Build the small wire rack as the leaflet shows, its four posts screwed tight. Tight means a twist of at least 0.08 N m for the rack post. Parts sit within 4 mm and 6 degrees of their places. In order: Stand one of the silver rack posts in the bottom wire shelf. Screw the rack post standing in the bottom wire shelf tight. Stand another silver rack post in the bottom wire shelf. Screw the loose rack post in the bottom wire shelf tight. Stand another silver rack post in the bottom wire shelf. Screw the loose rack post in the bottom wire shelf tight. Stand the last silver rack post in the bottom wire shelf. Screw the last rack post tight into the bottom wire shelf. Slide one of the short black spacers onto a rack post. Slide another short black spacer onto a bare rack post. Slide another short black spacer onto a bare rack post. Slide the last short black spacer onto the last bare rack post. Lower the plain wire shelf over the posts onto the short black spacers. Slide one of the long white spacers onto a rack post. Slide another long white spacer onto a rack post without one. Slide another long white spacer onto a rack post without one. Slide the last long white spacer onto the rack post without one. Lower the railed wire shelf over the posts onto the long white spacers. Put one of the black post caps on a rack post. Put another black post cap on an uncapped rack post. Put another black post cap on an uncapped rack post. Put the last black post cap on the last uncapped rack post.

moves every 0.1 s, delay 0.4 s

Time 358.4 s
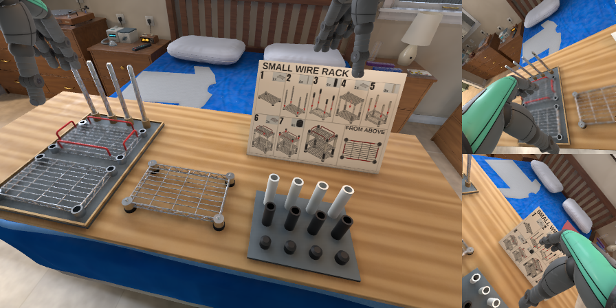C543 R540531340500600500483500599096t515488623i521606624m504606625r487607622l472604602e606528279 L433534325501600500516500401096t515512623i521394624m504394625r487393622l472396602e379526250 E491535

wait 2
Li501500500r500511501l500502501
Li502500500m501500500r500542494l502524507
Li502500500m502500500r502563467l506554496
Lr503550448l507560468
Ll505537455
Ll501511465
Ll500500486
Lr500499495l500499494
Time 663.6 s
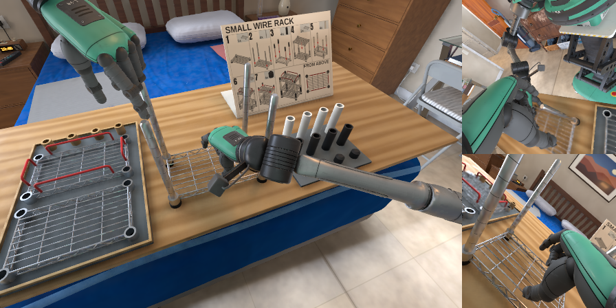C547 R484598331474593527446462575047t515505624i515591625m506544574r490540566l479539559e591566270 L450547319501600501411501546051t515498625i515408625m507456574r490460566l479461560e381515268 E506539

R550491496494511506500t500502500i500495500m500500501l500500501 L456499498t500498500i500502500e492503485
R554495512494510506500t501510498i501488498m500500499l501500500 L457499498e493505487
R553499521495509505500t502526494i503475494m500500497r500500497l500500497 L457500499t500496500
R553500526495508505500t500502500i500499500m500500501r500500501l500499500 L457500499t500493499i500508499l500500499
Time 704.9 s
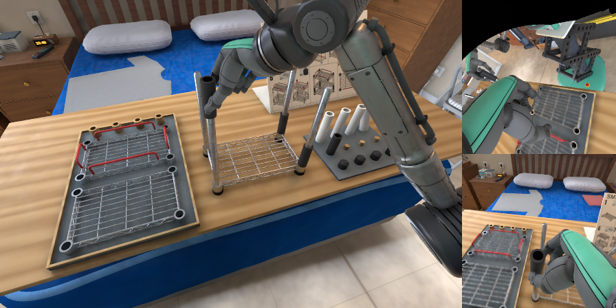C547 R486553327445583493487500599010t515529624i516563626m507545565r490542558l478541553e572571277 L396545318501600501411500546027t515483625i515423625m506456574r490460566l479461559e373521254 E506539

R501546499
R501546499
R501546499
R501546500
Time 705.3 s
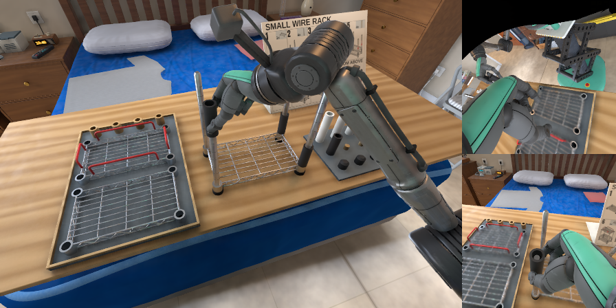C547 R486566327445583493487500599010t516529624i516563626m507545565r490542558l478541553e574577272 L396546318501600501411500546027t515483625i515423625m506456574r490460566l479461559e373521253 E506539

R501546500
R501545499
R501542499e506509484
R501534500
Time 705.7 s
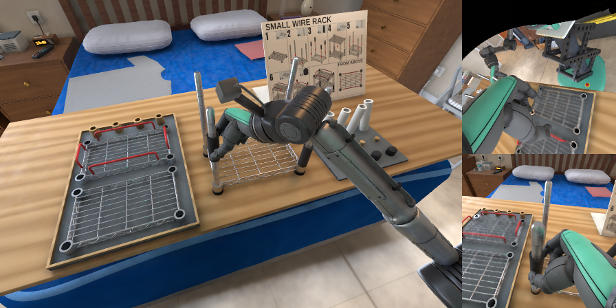C547 R486585327445583493487500599010t516529624i516564626m507545565r490542558l478541553e577585263 L396546318501600501411500546027t515483625i515423625m506456574r490460566l479461559e373521253 E506539

R501524500t500505499i501493498
R501513500t500502500i500498500
Rt500499500i500501500
Rt500499500i500501500
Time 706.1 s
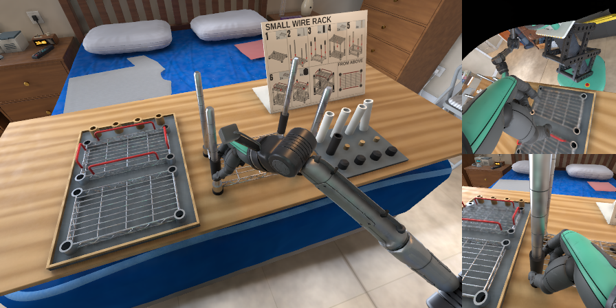C547 R486602327445583493487500599010t516529624i516564626m507545565r490542558l478541553e579590256 L396545318501600501411500546027t515483625i515423625m506456574r490460566l479461559e373521253 E506539

Rt500498500i500502500
Rt500498500i500502500
Rt500494500i500507500m500500502r500500501l500500501
Ri500505499m500499505r500499504l500500503
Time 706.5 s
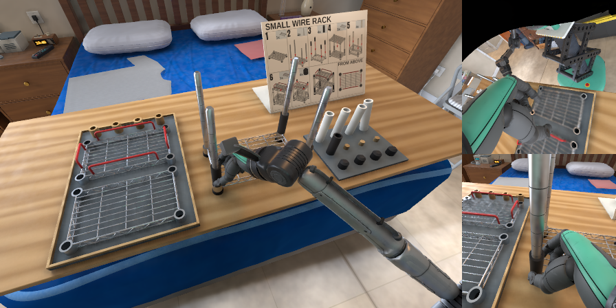C547 R486607327445583493487500599012t516528624i516565626m507545565r490542558l478541553e579591253 L396545318501600501411500546027t515483625i515423625m506456574r490460566l479461559e373521253 E506539

Rt499497500m500499507r500499504
Rm500500506r500500504l500500503
Ri499500500m500500504r500500503
Rl500500502
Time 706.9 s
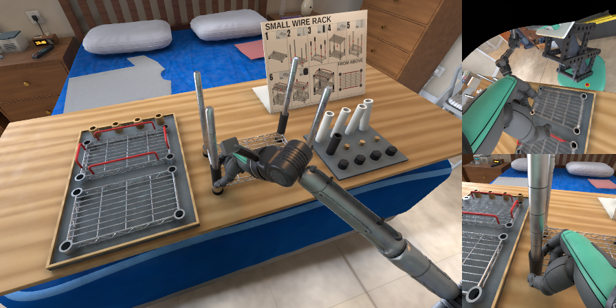C547 R486607327445583493487500599018t516524624i516570626m507544566r490542559l478541553e579591253 L396545318501600501411500546027t515483625i515423625m506456574r490460566l479461559e373521253 E506539

Rm500500502r500500502
hold
Rr500499502l500499501
R502499500t500497500i500503500l501498502
R509496501t500496500
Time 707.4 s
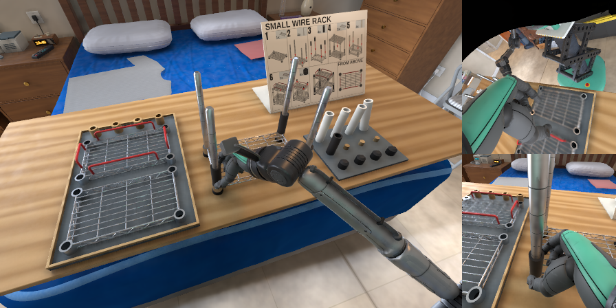C547 R486607327445583493487500599020t515522624i515572625m507543573r490541564l478541557e579591253 L396545318501600501411500546027t515483625i515423625m506456574r490460566l479461559e373521253 E506539

R518493500
R527488493i500501500
R532485482500501500500
R530483468500502500500
R526484458500503500500
R530485460500503500500
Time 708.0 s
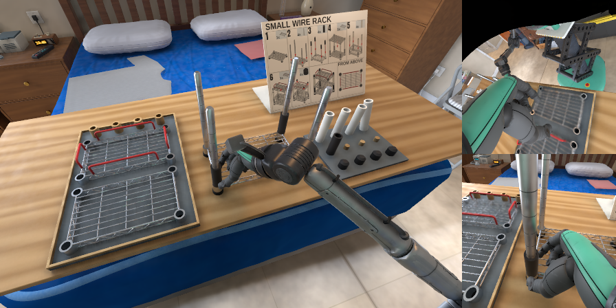C547 R489605327445583493487500599025t515519624i515575625m507544574r490540566l479539560e582590253 L396545318501600501411500546027t515483625i515423625m506456574r490460566l479461559e373521253 E506539

R539488471500503500500
R548492489500503500500
R553497505499503500500e536464475
R554499516499503500500
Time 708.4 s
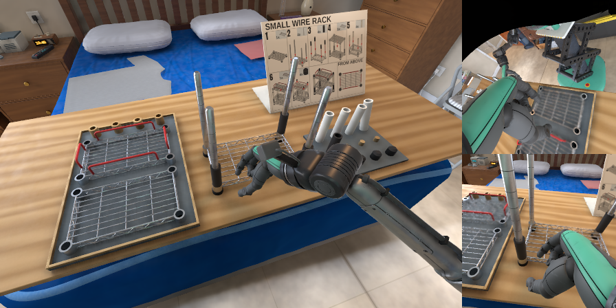C547 R501599316445583495490500599026t515519624i515575625m507544574r490540566l479539560e594587243 L396545318501600501411500546027t515483625i515423625m506456574r490460566l479461559e373521253 E506539

R554499519500503500500
R553499519500503500500
R554500518500503500500
R554500518500503500500
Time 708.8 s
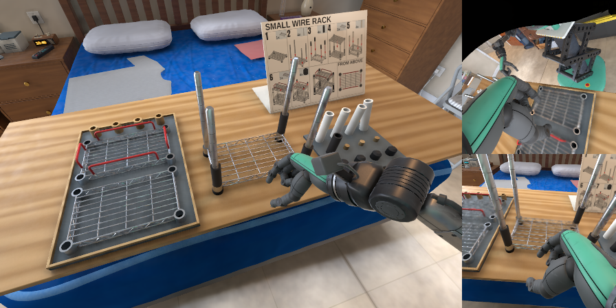C547 R519596310444583497495499600026t515518624i515575625m507544574r490540566l479539560e609577230 L396545318501600501411500546027t515483625i515423625m506456574r490460566l479461559e373521254 E506539

R554500519500503500500
R553499519500503500500
R553499519500503500500
R553500518500503500500
